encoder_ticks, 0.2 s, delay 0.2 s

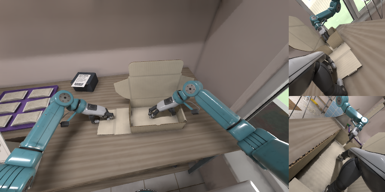R joints 33 33 -29 92 71 -76 -58, 472 -177 15, 6 2 -100, 14 99 3, 96, tips 15 -13 122, 21 106 124, 4 107 125. L joints 42 18 -27 72 69 -82 -70, 508 127 2, 0 -9 -100, -3 100 -9, 23, tips 16 -20 107, 17 -73 107, 6 -44 74. Torso joints 303. Base. Head -11 48. Camera 145 -15 557, 66 -13 -74, -20 -98 0
2428,2419,1717,3100,2852,1184,1388,96,15,-13,122,21,106,124,4,107,125,2523,2257,1740,2869,2830,1112,1251,23,16,-20,107,17,-73,107,6,-44,74,303,0,0,2048,1918,2592

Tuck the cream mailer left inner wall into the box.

2425,2412,1710,3078,2846,1191,1378,89,15,-7,123,21,105,125,1,108,126,2537,2254,1741,2915,2833,1087,1304,22,17,-21,106,16,-73,107,6,-44,74,302,0,0,2048,1919,2591
